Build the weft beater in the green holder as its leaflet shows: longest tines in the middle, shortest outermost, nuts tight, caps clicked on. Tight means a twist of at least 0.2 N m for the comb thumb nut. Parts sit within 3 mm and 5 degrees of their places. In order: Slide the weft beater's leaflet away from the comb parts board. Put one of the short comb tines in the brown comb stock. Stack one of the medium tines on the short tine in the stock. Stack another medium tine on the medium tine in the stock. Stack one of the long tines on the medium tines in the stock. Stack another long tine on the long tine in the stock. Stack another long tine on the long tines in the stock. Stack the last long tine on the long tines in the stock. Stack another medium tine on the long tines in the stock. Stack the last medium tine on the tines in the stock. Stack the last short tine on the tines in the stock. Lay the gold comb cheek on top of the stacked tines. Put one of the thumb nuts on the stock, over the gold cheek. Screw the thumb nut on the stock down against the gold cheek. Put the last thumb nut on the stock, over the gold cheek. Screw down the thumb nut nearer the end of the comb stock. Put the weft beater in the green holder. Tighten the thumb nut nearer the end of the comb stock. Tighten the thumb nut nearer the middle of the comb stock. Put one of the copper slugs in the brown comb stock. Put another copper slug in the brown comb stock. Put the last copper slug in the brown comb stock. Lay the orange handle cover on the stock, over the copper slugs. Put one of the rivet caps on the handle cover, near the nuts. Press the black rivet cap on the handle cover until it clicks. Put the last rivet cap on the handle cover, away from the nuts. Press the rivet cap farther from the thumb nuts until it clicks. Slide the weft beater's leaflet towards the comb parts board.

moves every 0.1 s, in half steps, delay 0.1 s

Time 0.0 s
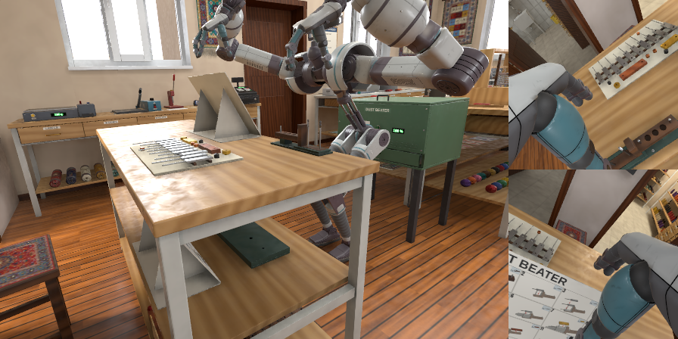C517 R460468591500600500409500459119t521486652i530630654m506630655e467450711 L544490480500600500591500541119t521514652i530370654m506370654e661501482

hold
R490504503499500496500t500503501i500497501m500496500
R475508510500500490500t500507501i500493501m500493500
R458514519500500484500t500510501i500490501m500490500
R451516522500500482500t500510500i500490500m500490500
R447516523501500479500t500510500i500491500m500490500
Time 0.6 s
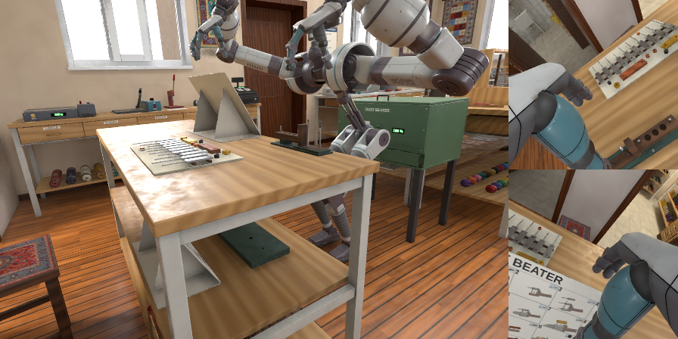C517 R455469593507600500409507459104t522496653i530620655m506621654e466452713 L544490480500600500591500541119t521514652i530370654m506370654e661501482

R447516523501500479500t500510500i500491500m500490500
R447518523501500479500t500510500i500490500m500489500
R447520523501498479500t500511500i500490500m500489500
R445518525501498479500t500511500i500490500m500489500
R445518525501498479500t500510500i500490500m500489500
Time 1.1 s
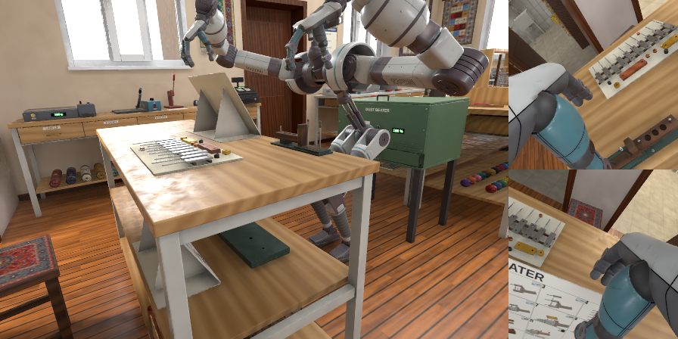C517 R442474599527596501413525458071t521512653i530604655m506604655e465459716 L544490480500600500591500541119t521514652i530370654m506370654e661501482

R447518523501498479500t500510500i500489500m500489500
R448518522499498480500t500509500i500489500m500489500
R448520522500498482500t500509500i500489500m500490500
R448522522502498480500t500509500i500494500m500495500
R455532521502498480500t500503500m500499500e495514491
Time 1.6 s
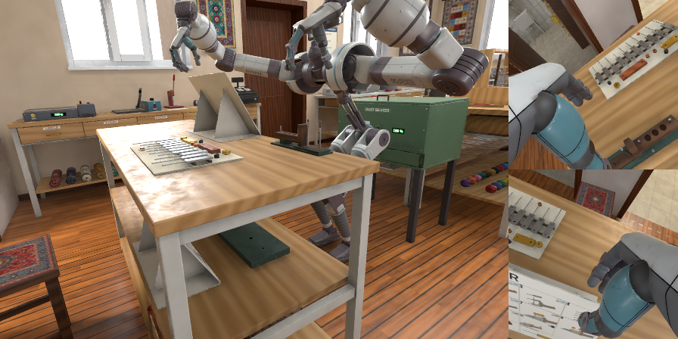C517 R429478605544590502419541457039t521527653i530586655m506587655e463465715 L544490480500600500591500541119t521514652i530370654m506370654e661501482

R467542520500496482500t501507498i500492498m500496499
R487546516500498487500t500501500i500498500m500498500
R506544511t500499500m499500500
R518540506t500509498i500494498m500497499
R523536502t499500500i500501500m500499500
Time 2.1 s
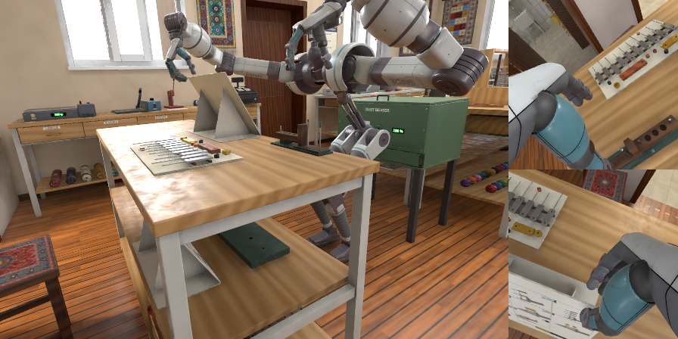C517 R425489609555584503426550456032t522531653i530583655m505584654e462471716 L544490480500600500591500541119t521514652i530370654m506370654e661501482

R521536501t500501500i500499500
R518532500t500497501i500504501
R516526500t500499501
R516524500
R514522501
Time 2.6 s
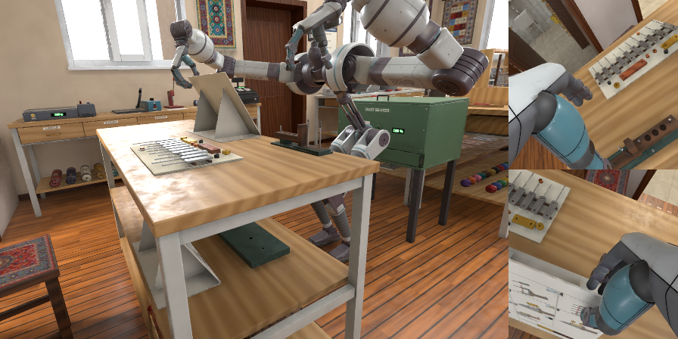C517 R429497609554584503425550456029t521533653i530583654m506583654e462476720 L544490480500600500591500541119t521514652i530370654m506370654e661501482

R513520500
R508512501
hold
hold
Rt500501500
R503500500t500504500i500496500m500497500
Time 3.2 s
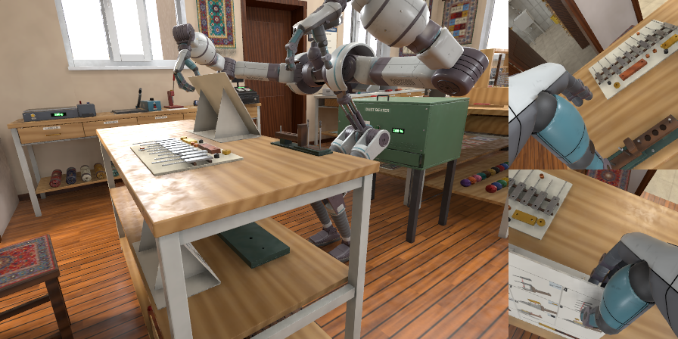C517 R432500610554584503425550456030t521533653i530583655m506583654e463478722 L544490480500600500591500541119t521514652i530370654m506370654e661501482

R504498502t500505500i500495500m500495500
Rt500505500i500495500
Rt500505500i500495500m500495500
Rt500504500i500495500m500495500
Rt500504500i500495500m500495500
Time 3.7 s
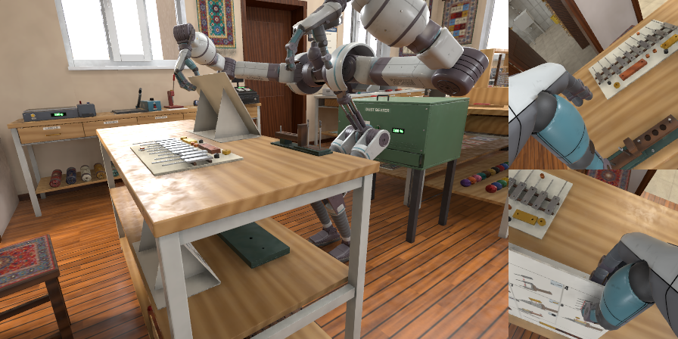C517 R432500610554584503425550456016t522540653i530576655m506577654e463478723 L544490480500600500591500541119t521514652i530370654m506370654e661501482

Rt500505500i500495500m500495500
Rt500505500i500495500m500495500
Rt499500500i500495500m500495500
R500500500t500499500i500494500m500495500
Rm500495500
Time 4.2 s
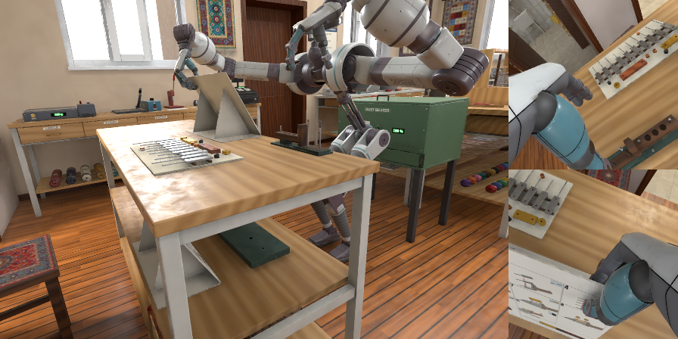C517 R432500610554584503425550456004t521544654i530568655m506569654e463478723 L544490480500600500591500541119t521514652i530370654m506370654e661501482

Rt500506499i500498499m500500499
Rt501512497i500496497m500499498
Rt501516495i500493496m500498498
Ri500491497m500496499
Rt501512496m501496498
hold
Ri499491496
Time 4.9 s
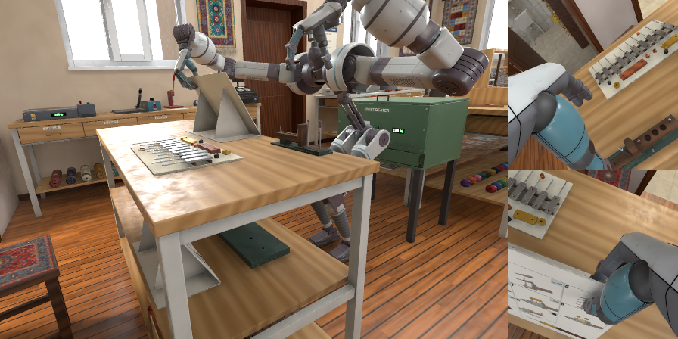C517 R432500610554584503425550456000t522547653i530566654m506567654e463478723 L544490480500600500591500541119t521514652i530370654m506370654e661501482

hold
R496500508
R490500516
R482500528e507498521
R475500539e507494521
R471498547
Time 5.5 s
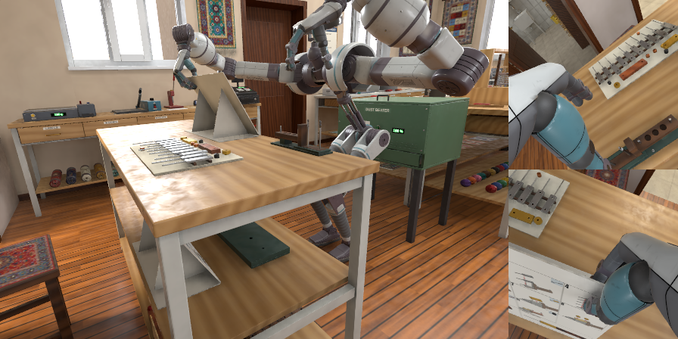C517 R430500614554584503425550456000t522547653i530566654m506567653e463478724 L544490480500600500591500541119t521514652i530370654m506370654e661501482

R468498550
R470502551
R467498551
R468498550
R470498551
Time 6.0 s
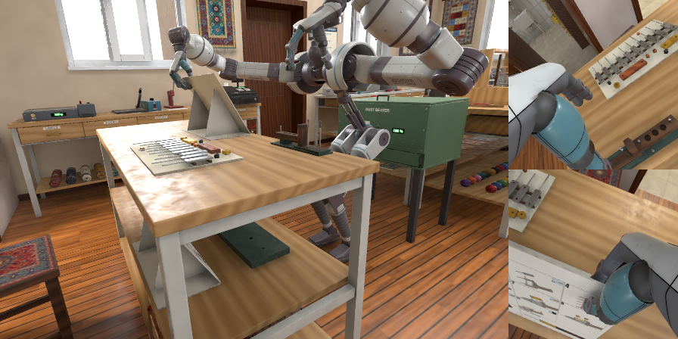C517 R422500626554584503425550456000t522547653i530566654m506566653e465478731 L544490480500600500591500541119t521514652i530370654m506370654e661501482

R468498552
R467498551
R468498550
R468498550e509496521
R470498551e508494519
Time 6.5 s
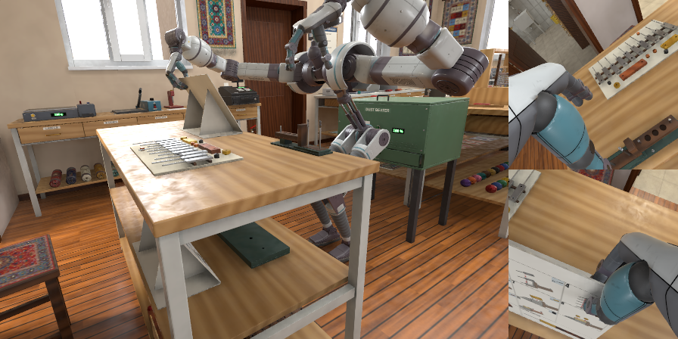C517 R413500640554584503425550456000t522547653i530566654m506566653e467480737 L544490480500600500591500541119t521514652i530370654m506370654e661501482

R470498551e507496515
R468498550
R468498550500498500500
R471504547
R473498540
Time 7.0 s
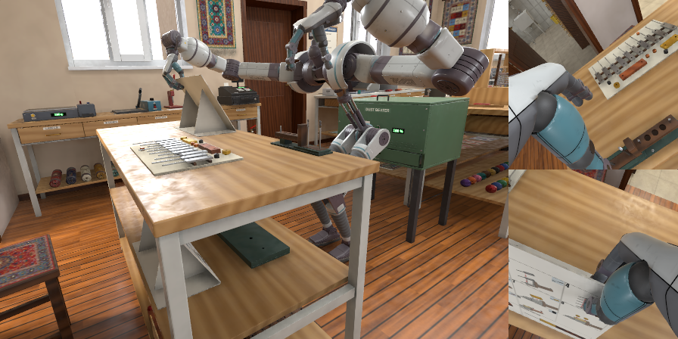C517 R406500651555584503426550456000t522547653i530566654m506566653e469479741 L544490480500600500591500541119t521514652i530370654m506370654e661501482

R478496533
R483498527
R488496520
R491498515
hold
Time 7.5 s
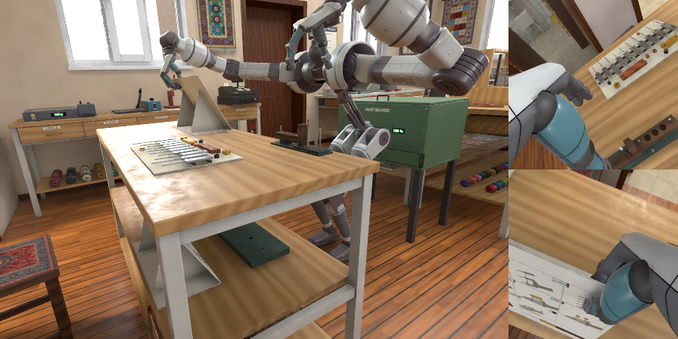C517 R401499660555584503426550455000t522547653i530566654m506566653e470479742 L544490480500600500591500541119t521514652i530370654m506370654e661501482

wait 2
R500500500t501509497i500493497m500498499
Rt500503499i500498499m500499500
Rt500499500i500501500m500501500
hold
Rt500499500m500501500
Rt500499500i500501500m500501500
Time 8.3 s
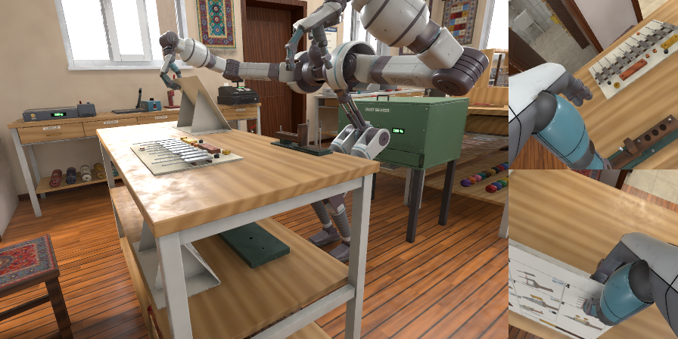C517 R400499661554584503426550456001t522546653i530568654m506568654e470479743 L544490480500600500591500541119t521514652i530370654m506370654e661501482

Rt500497500i500503500m500503500
Rt500494500i500509500m500507500
Rt500491500i500511500m500511501
Rt500490500i500511500m500511501
hold
Rm500504500
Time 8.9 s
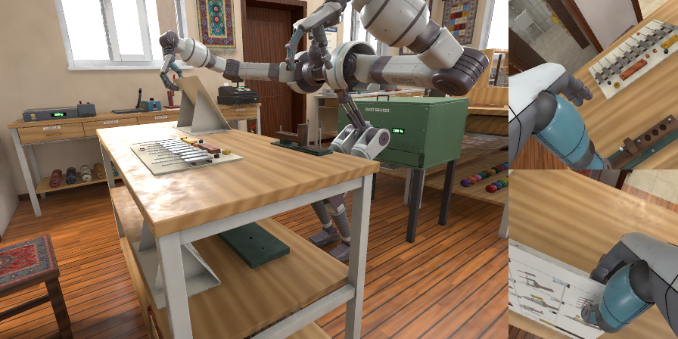C517 R400499661554584503426550455025t521535653i530581654m506581654e470479742 L544490480500600500591500541119t521514652i530370654m506370654e661501482

hold
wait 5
R499498498
R493484495
R484468490
R477452485
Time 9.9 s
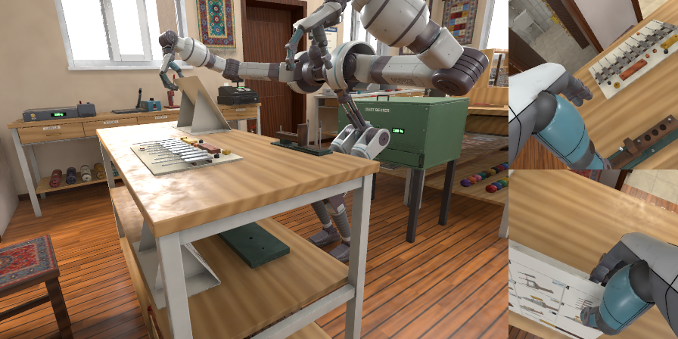C517 R399497660555584503426550456029t521533653i530583654m506583654e470479742 L544490480500600500591500541119t521514652i530370654m506370654e661501482

R472446482
R472442482
R472440482
R470442483
R473444483
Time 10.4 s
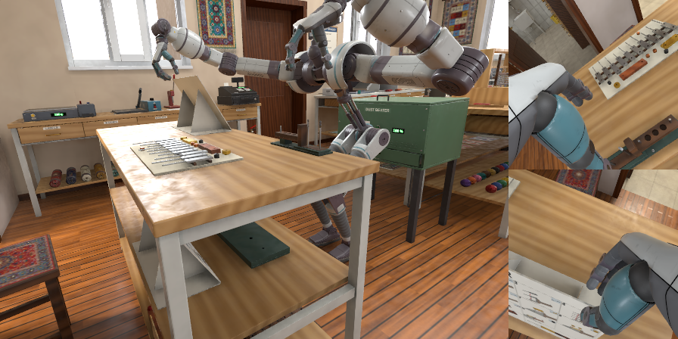C517 R392483656555584503426550455029t521533653i530583654m506583654e466471729 L544490480500600500591500541119t521514652i530370654m506370654e661501482

R479456487
R487470490
R492486496
hold
hold
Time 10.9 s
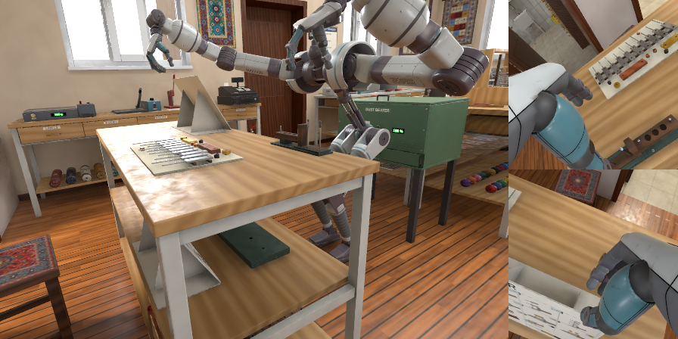C517 R388474653555584503426550456029t521533653i530583654m506583654e464464718 L544490480500600500591500541119t521514652i530370654m506370654e661501482

hold
hold
Li499500500m500508500
Li496500500m500532494
Li493500499m501561471
Li493500499m502561446
